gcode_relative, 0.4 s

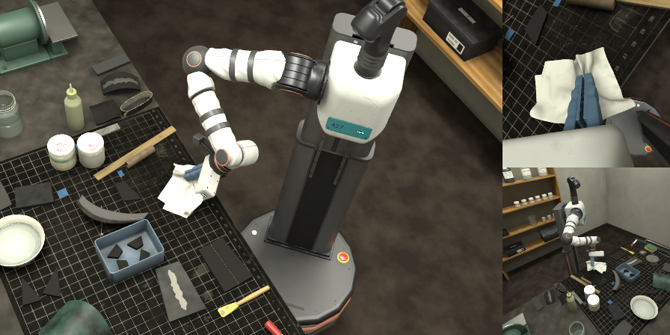R 218 -389 33, 4 -66 -75, -100 -5 0, 2. Camera 1279 -134 1588, -59 -5 -80, -25 96 12

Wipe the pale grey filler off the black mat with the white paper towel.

G91 G1 X29.6 Y9.6 Z40.0 A0.2 B-0.3 C2.5 S0.3
